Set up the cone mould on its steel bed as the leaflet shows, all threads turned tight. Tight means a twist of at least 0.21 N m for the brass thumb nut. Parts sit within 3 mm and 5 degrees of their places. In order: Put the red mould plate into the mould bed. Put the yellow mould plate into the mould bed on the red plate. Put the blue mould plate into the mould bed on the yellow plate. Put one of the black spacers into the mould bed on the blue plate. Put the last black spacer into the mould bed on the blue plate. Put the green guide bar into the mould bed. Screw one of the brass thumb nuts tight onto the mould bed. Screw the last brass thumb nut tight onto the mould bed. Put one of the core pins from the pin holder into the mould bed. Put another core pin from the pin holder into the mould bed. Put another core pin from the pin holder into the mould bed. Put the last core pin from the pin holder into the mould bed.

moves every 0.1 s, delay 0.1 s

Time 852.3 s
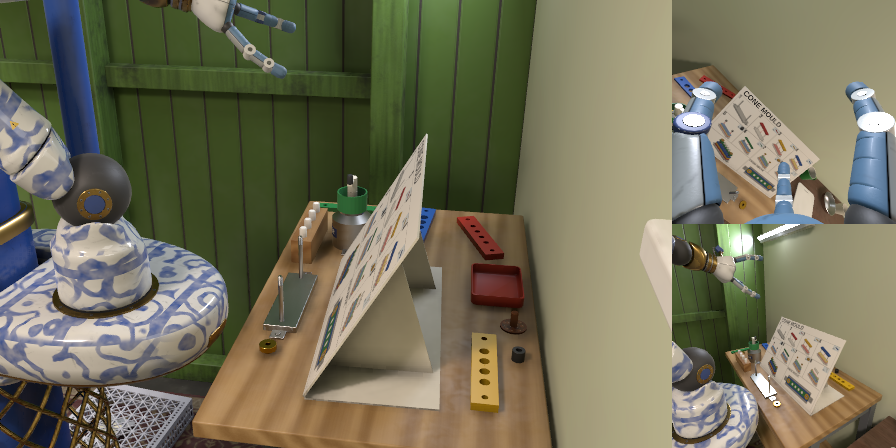C525 R482550543595532504511479403142t500418647i571541647m429541647e360536488

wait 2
R502502500498499501500
R504505500495498503500e504497502
R506507501492496505500e505495505
R508509502489494507500e508493506
R510511501487493508500e511491506
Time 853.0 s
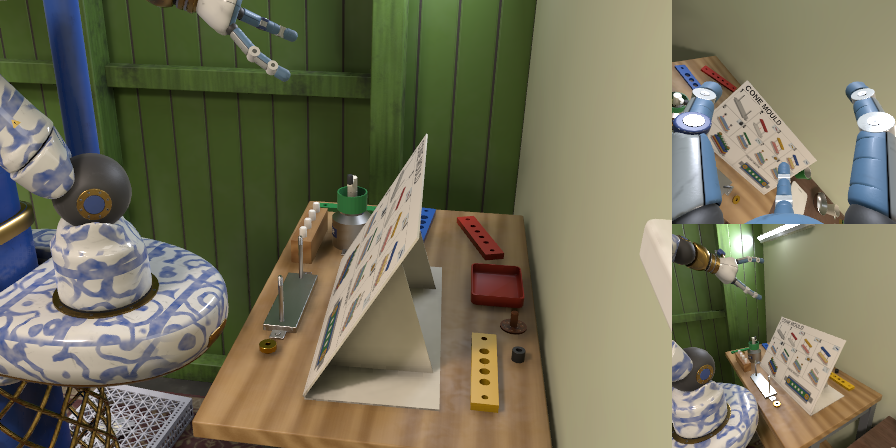C525 R485553543592538505518469407142t500418647i571541647m429541647e362534490

R512513501485491509500e513490507
R513514502484488509500e515490508
R514515504483485509500e516489508
R516514503483484509500e518489508
R517513503483482508500e520489509
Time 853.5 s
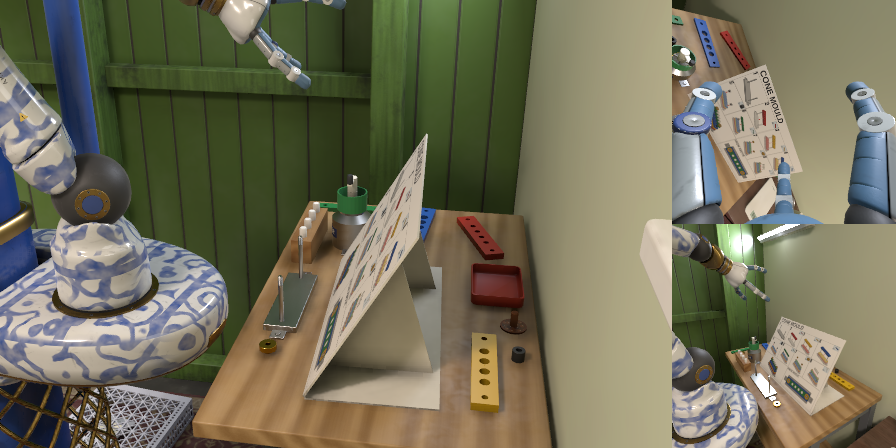C525 R492561545583555511544449427142t500418647i571541647m429541647e371528494

R517512503484481506500e520489508
R518510503485481504500e520490508
R518509503486481503500e521491507
R518507501488481502500e520492506
R518505500489483500500e518493506
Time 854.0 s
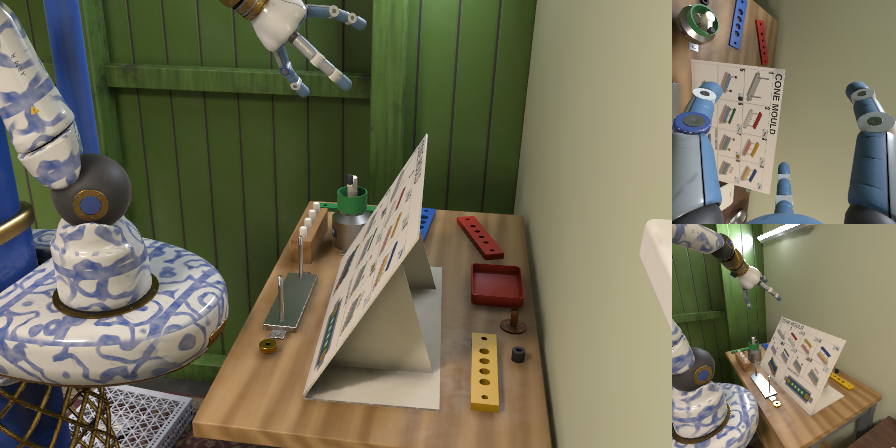C525 R501567547572566522569438462142t500418647i571541647m429541647e382523499

R517504500491485499500e517494505
R515503500492487498500e514495504
R513502498494489498500e511496503
R509501499495492498500e509498502
R506501499497494498500e506499501
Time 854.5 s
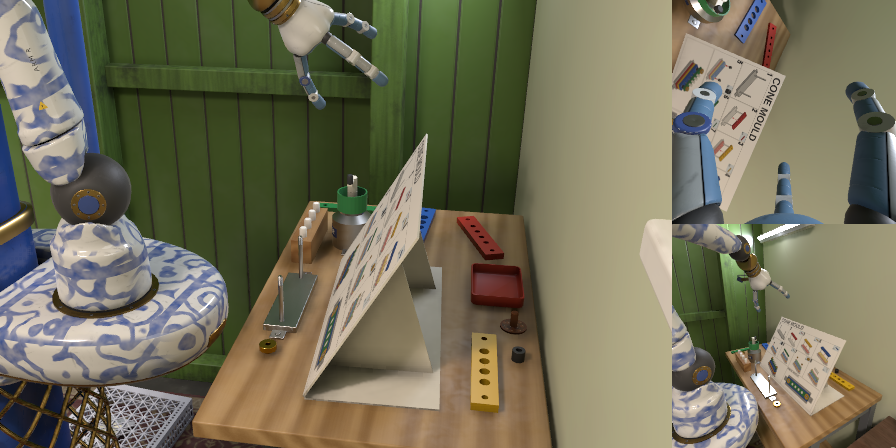C525 R508569547568567528572432487142t500418647i571541647m429541647e389521501

R503501499498497499500
hold
hold
hold
R500499500
R500496500e500497499
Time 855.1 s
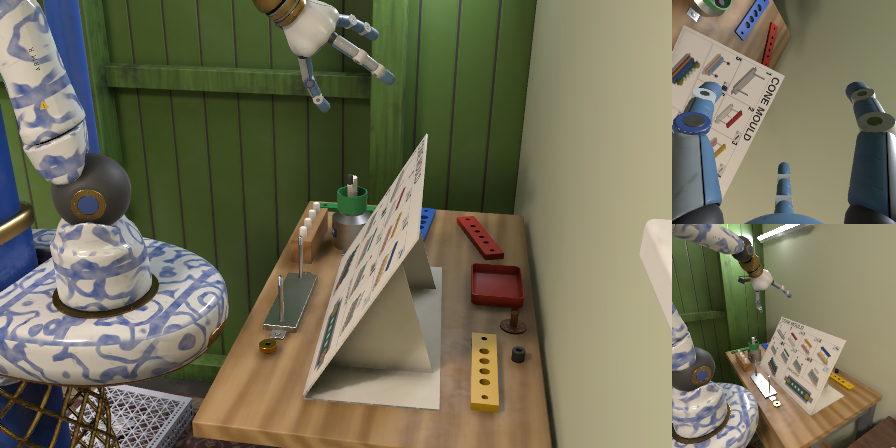C525 R509569547568567529572431490142t500418647i571541647m429541647e390521501

R500489500e500489499
R500481500e500481500
R500476500e500478500
R500474500e500478500
R500474500e500479500
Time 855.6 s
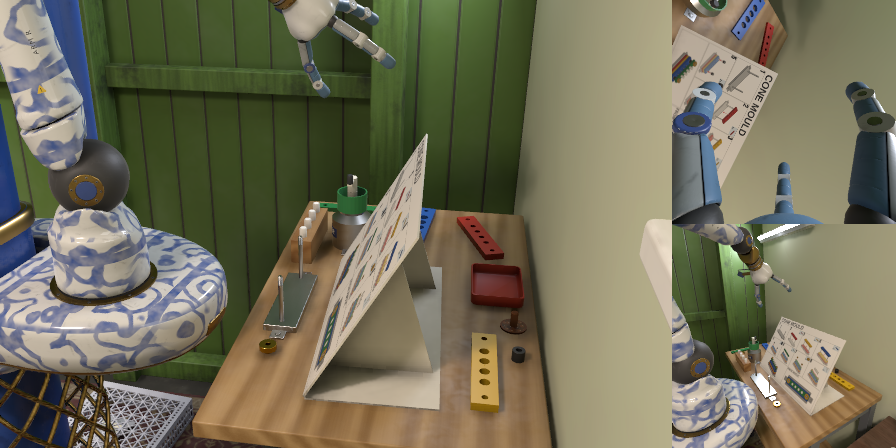C525 R509562547568567529572431490142t500418647i571541647m429541647e390514501

R500478500e500479500
R500480500e500479500
R500482500e500479500
R500488500e500481500
hold
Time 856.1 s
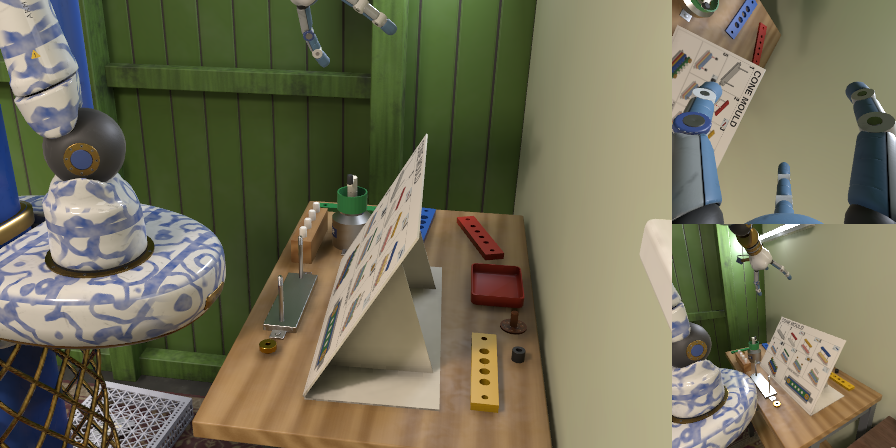C525 R509550547568567529572431490142t500418647i571541647m429541647e390503501

hold
R500499500
hold
hold
B500501501
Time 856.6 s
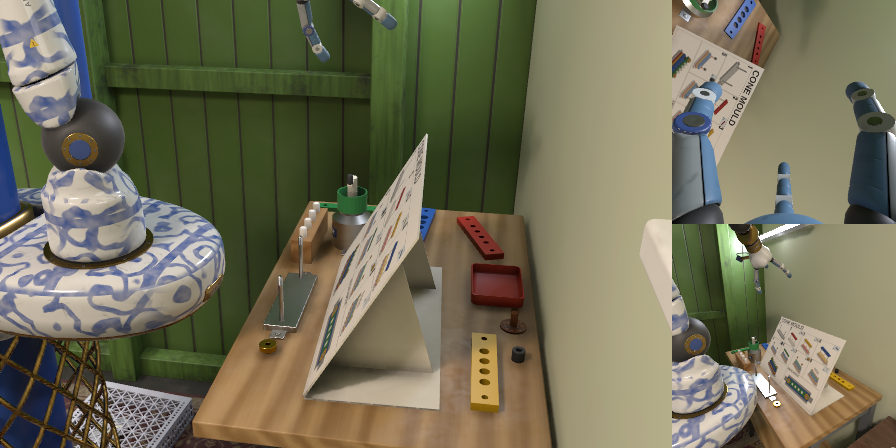C525 R509548547568567529572431490142t500418647i571541647m429541647e390500501

B500507504
B500516508
B499526512
B499533517
B499539520
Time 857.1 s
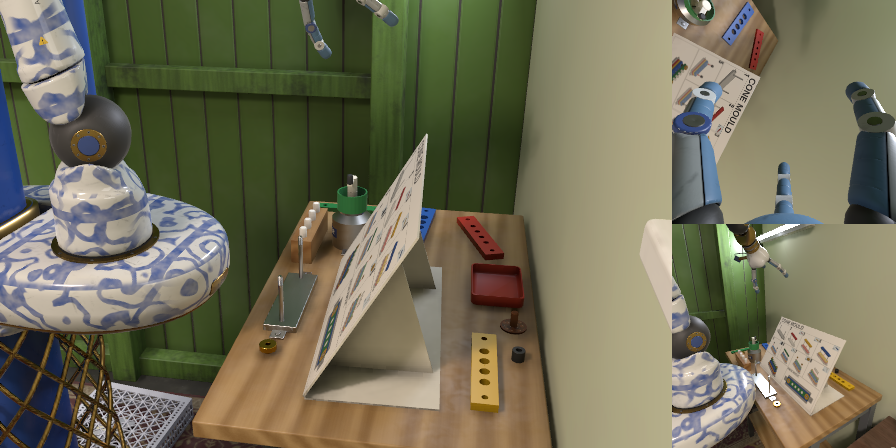C525 R510548555567567531572431492142t500418647i571541647m429541647e392500507

B499542521
B499544522
B499543522
B499540521
B499534517
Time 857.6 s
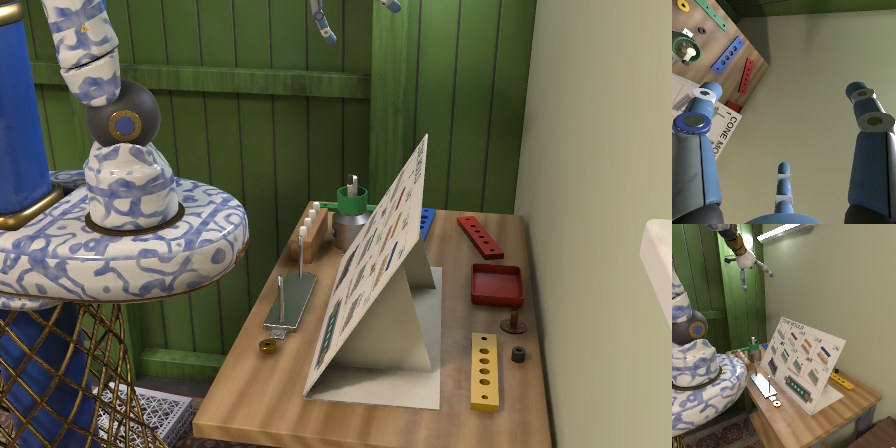C525 R512548589564567536573431498142t500418647i571541647m429541647e399500532

B499527514
B499518509
B500509505
hold
hold
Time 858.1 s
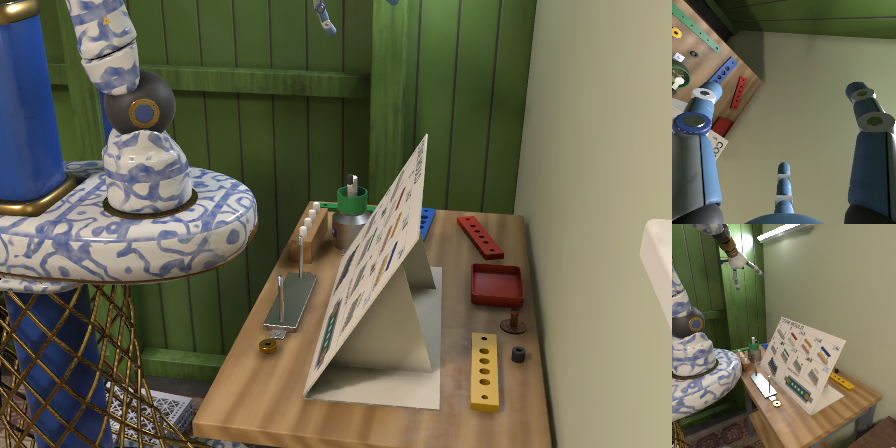C525 R512548603563567539573431501142t500418647i571541647m429541647e401500540

hold
hold
hold
hold
R505508499499500502500t500504500i497498500m503498500
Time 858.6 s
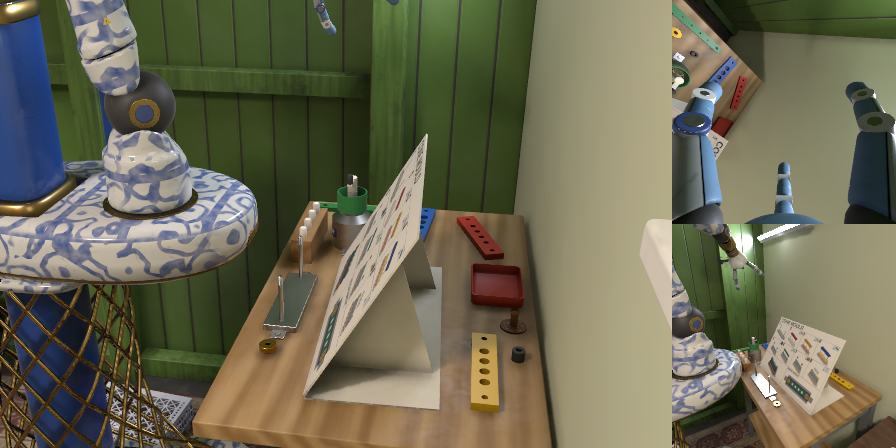C525 R512548603563567539573431501142t500418647i571541647m429541647e401500540

R511517499498500503500t500509500i492495500m508495500
R518527498497500505500t500512500i490494500m510494500
R522535497496500507500t500510500i491495500m509495500
R525540496495500508500t500507500i491495500m509495500
R527542496495500508500t500505500i491495500m509495500
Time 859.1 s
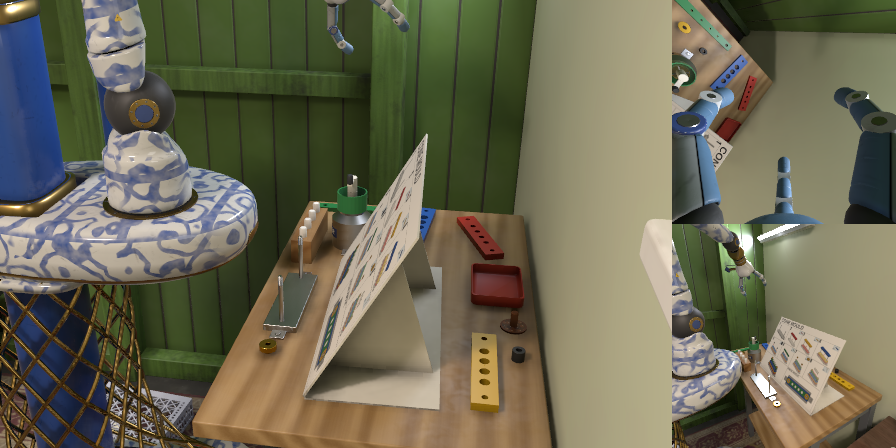C525 R521564602555576534580440505118t500433647i558533647m442533647e415498545

R527543497495500508500t500505500i491495500m509495500
R527543496495501508500t500506500i491495500m509495500
R527543496495500508500t500507500i491495500m509495500
R526542496495500508500t500508500i491495500m509495500
R526543497495500508500t500508500i490494500m510494500
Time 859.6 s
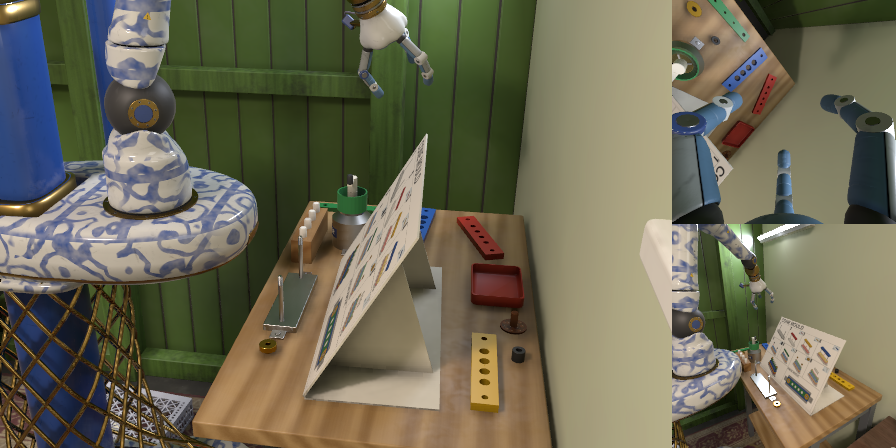C525 R535588600542587526588454510091t500442647i544526647m456526647e440500553

R527543497495500508500t500508500i496498500m504498500
R527543496495500508500t500508500i496498500m504497500
R526542496495500508500t500508500i497498500m503498500
R526543496495500508500t500501499i496498499m504498499
R527543497495500508500t500510498i484491496m516491496
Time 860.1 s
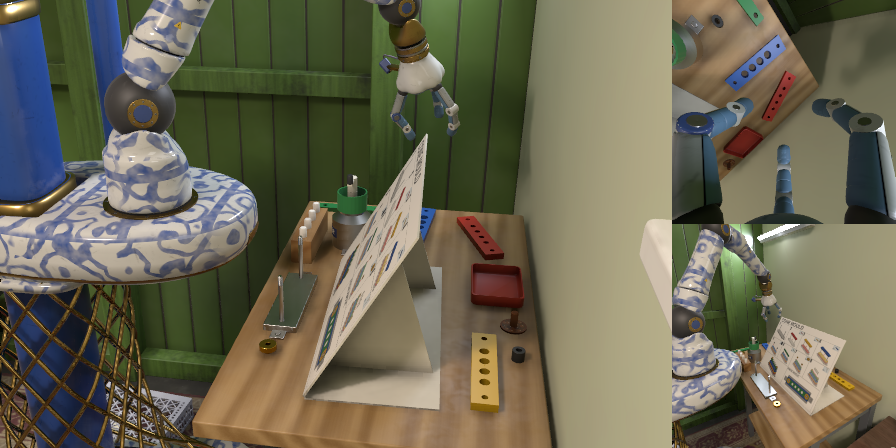C525 R549612598528595517594470514072t500454647i537521647m463521647e466512561

R527543497495500507500t500504500i499500500m501500500
R526543497495501507500t500508499i494496499m506496499
R526543497495501508500t500499501i507504502m493504502
R527543497495500508500i505503501m495503501
R527543497495500507500
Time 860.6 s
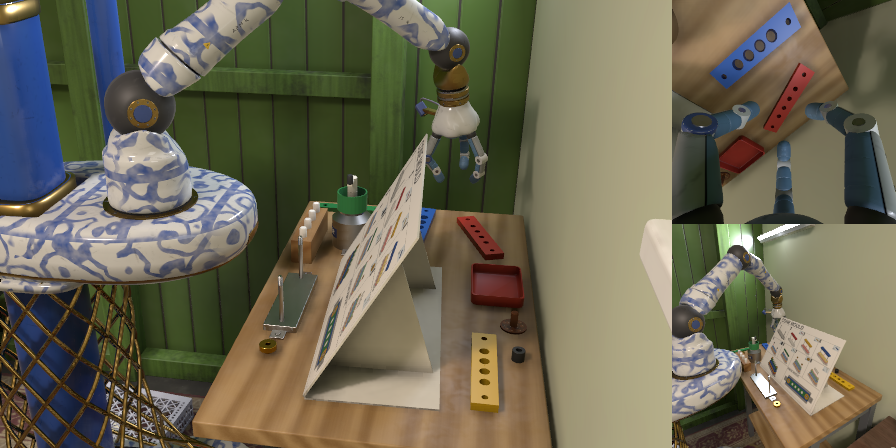C525 R562633596514599509598485516061t500459646i533519646m467519646e483530566

R526542497495500507500
R524538498496500506500
R520532498497500505500
R514522499498500503500
R508512499499500501500
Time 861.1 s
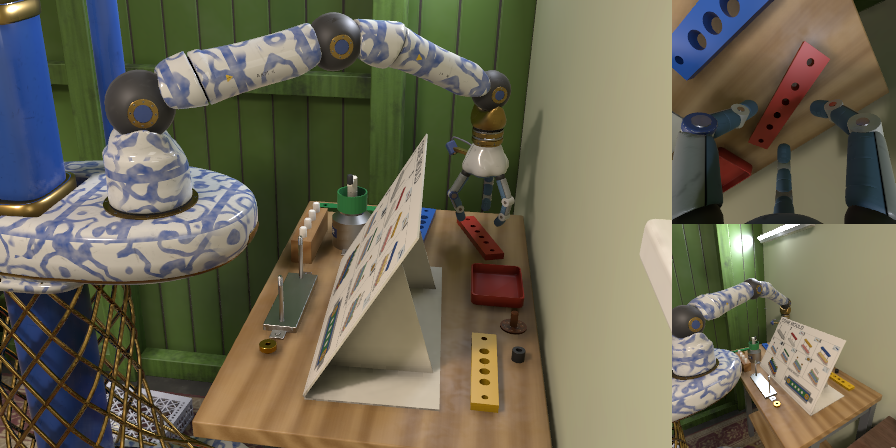C525 R574654594500600500599500516068t500458647i536521647m464521647e500566571

R504505500499500500500
hold
hold
hold
hold
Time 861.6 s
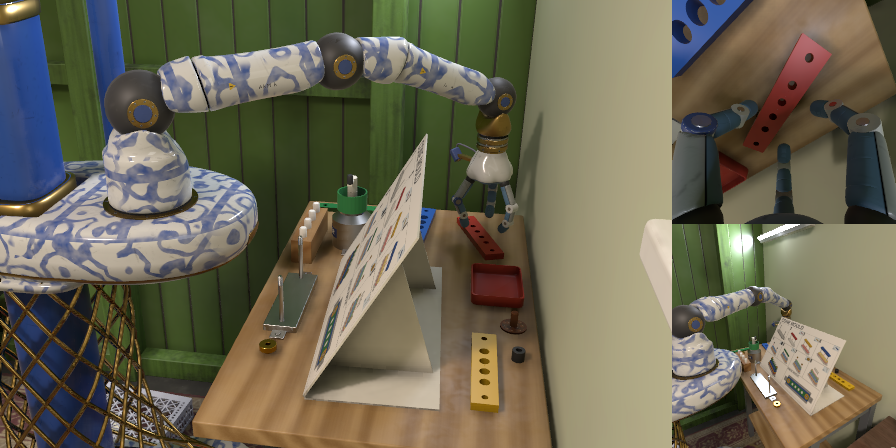C525 R575656594500600500599500516068t500458647i536521647m464521647e500570571

hold
R500509499
R500518499t500503500i497498500m503498500
R500519499t500509500i493495500m508496500
R500515499t500503500i498499500m502499500
R500508500t500505498i493496498m507496498
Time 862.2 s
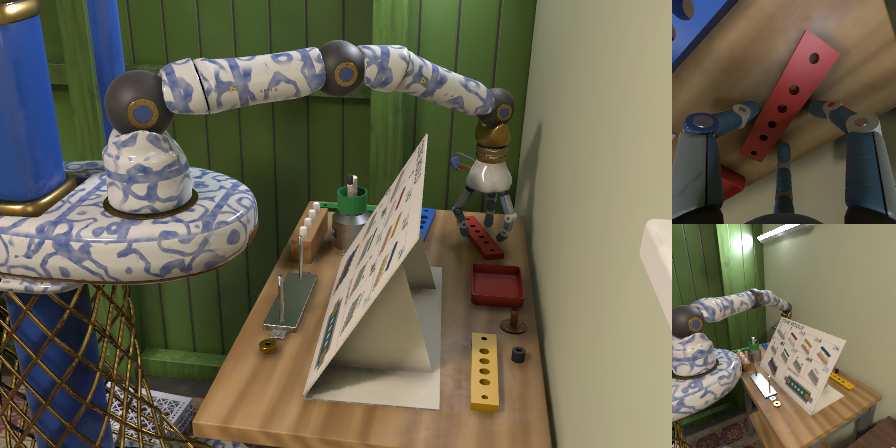C525 R575662594500600500599500516058t500463647i532518647m468519647e501575571

R500503500t500510497i488493496m512493496
R500501500t500514496i483490494m517490494
Ri487492496m513492496
R500501500t500514497i491492497m508492497
Rt500514496i496492498m504492498
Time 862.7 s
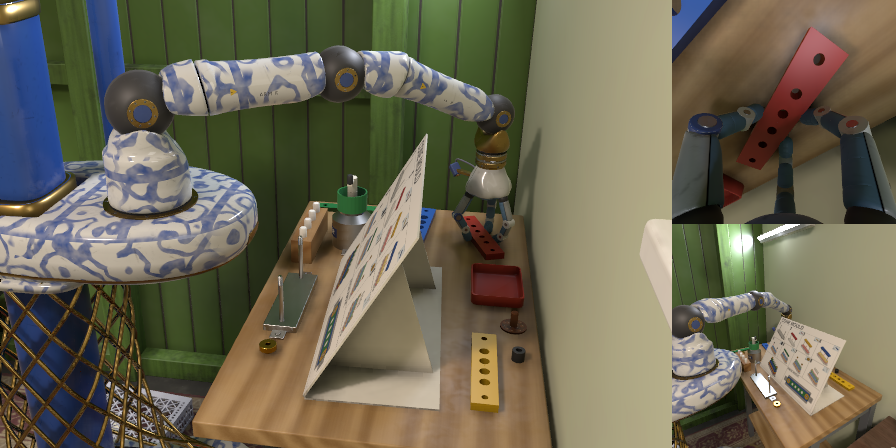C525 R575664594500600500599500516041t500466646i521515644m479515644e501576571

Rt500513497m503491498
Ri497491498
hold
Ri498490498m503490498
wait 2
R499492500t500513496i498490498m502490498
R496481500
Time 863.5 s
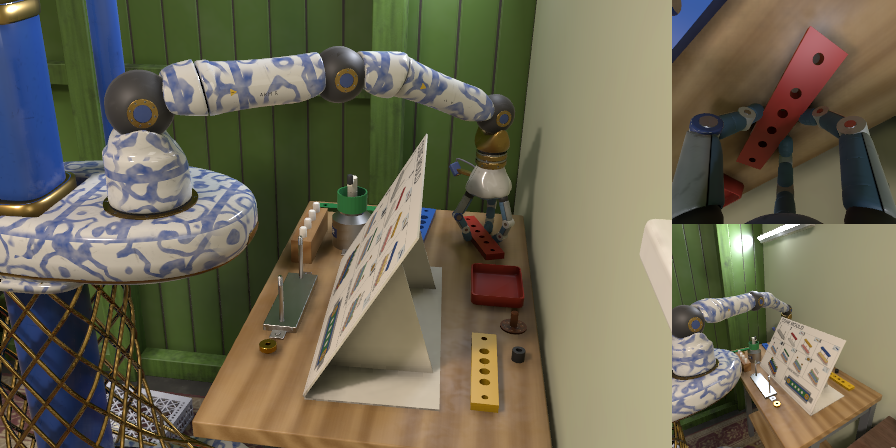C525 R575663594500600500599500516041t500466647i521514644m479514645e501575571

R487470501501501500500i499490498m501490498
R476464501501503500500
R467464501500504501500i500490498m500490498
R461467501499505501500
R458469502499505501500
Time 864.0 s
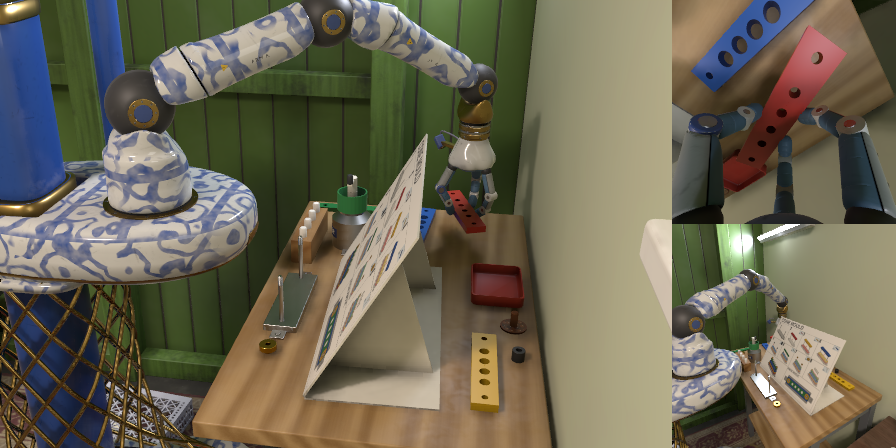C525 R562646595500600500599500511041t500465647i522513645m479514645e493546571

R457469502500505501500
R457470502500506501500
R457471502500506502500
R457471501500505502500
R457471500500505501500
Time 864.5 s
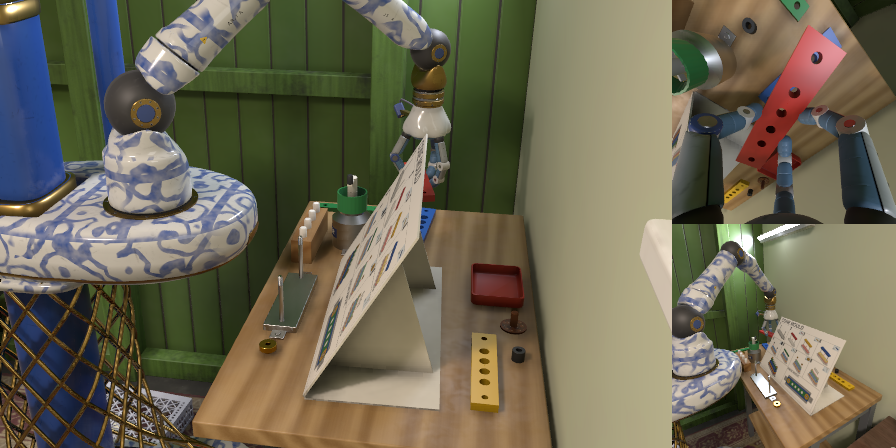C525 R539630595500600500600500501041t500465647i522513644m479514645e475522570

R457471498499505501500
R458472497499505502500
R461475496500505502500
R466478495500504501500
R476484496500503501500
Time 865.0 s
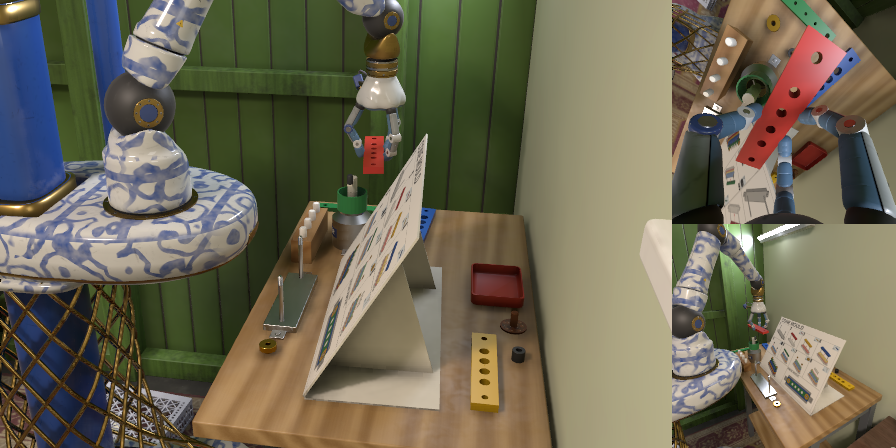C525 R517616593500600500600500493041t500465647i522513644m479513645e456508565

R486490498
R494495499
Rt500516495i500491499m499490499
hold
hold
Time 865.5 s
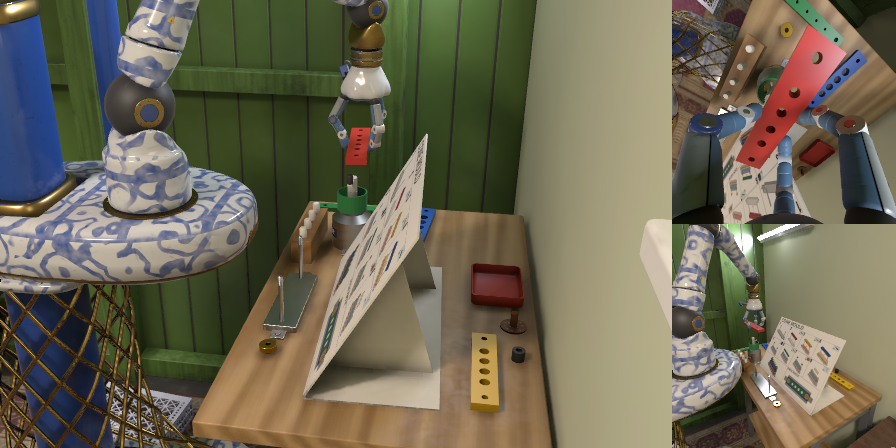C525 R513614592499600500600501491041t500465647i522513645m478513645e452506563

B500498500
B500492500
B499482500
B498473500
B498465500
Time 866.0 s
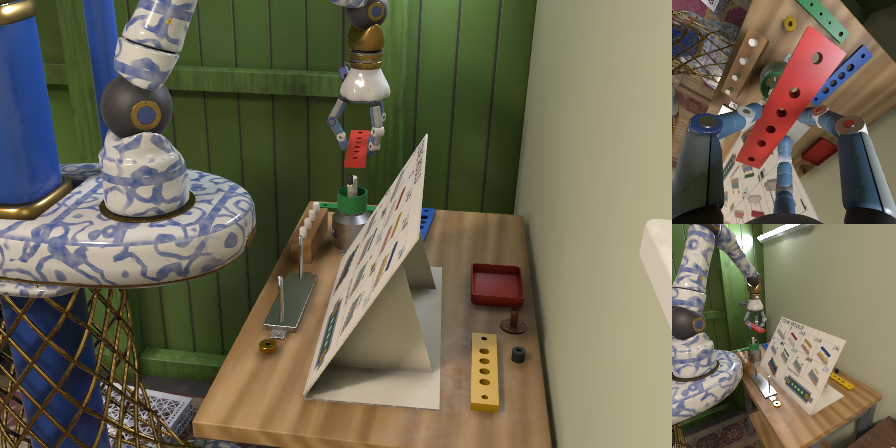C525 R512614586499600500600501491041t500465647i522513645m478513645e451506556

B498458500
B498452500
B498448499
B497444499
B497443500
